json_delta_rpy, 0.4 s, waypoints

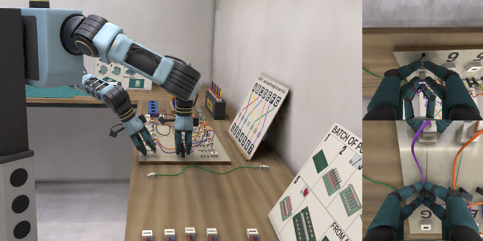R 429 -282 41, 0 0 -100, 71 70 0, 1, tips 18 -7 130, 19 10 130, -19 9 130, -19 -8 130. L 348 -187 45, 41 -32 -85, 70 71 7, 3, tips 18 10 131, 19 -10 131, -19 -13 132, -19 12 132. Base. Camera -711 -1202 509, 75 62 -24, 64 -77 3

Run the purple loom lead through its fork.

{"right": {"position": {"x": 0.7, "y": -0.5, "z": -0.3}, "rotation": {"roll": 0.0, "pitch": 0.1, "yaw": 0.0}, "grip": 0.00, "thumb": {"thumb_x": 0.1, "thumb_y": 3.6, "thumb_z": -1.4}, "index": {"index_x": 0.0, "index_y": -8.6, "index_z": -3.5}, "middle": {"middle_x": 0.0, "middle_y": -7.4, "middle_z": -2.9}, "ring": {"ring_x": 0.0, "ring_y": 7.5, "ring_z": -3.1}}, "left": {"position": {"x": 1.5, "y": 0.6, "z": -9.4}, "rotation": {"roll": 0.6, "pitch": 0.5, "yaw": 0.1}, "thumb": {"thumb_x": 0.0, "thumb_y": 0.1, "thumb_z": 0.1}, "index": {"index_x": 0.0, "index_y": -0.3, "index_z": 0.1}, "middle": {"middle_x": 0.0, "middle_y": 37.0, "middle_z": -24.9}, "ring": {"ring_x": 0.0, "ring_y": -36.7, "ring_z": -24.2}}}
